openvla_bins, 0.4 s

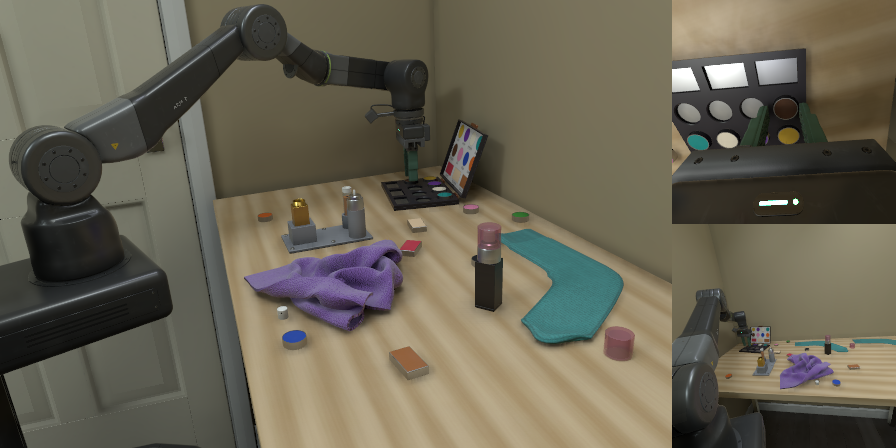R 179 -120 1343, 8 94 33, -7 -33 94, 38. Base. Camera 391, -8 -94 -34

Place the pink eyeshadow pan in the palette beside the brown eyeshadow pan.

138 124 74 127 109 120 87 128 128 128
